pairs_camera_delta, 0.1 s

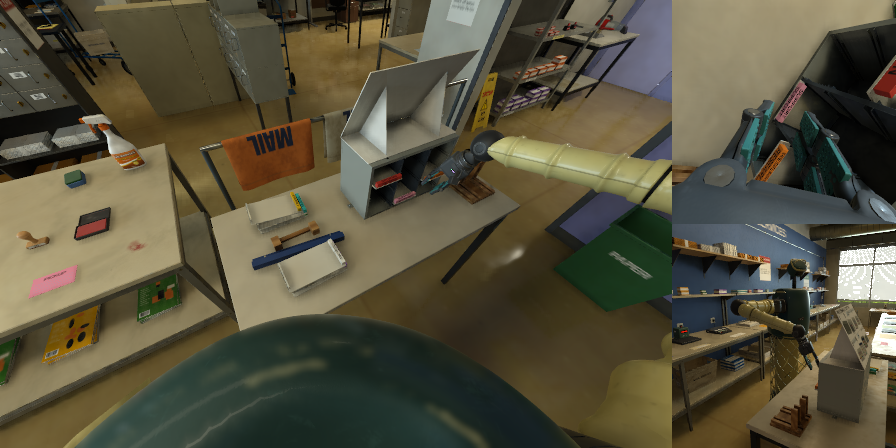R 367 -153 873, -32 32 89, -66 -75 3, 38. Base. Head 8 51. Camera 765, 0 -62 -78

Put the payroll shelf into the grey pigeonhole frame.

position x=-44 y=+24 z=-15 rotation rx=-2.5 ry=-3.4 rz=-8.2 | base forward=+0 left=+0 turn_left=+0.0 | head pan=+0.1 tilt=+0.0
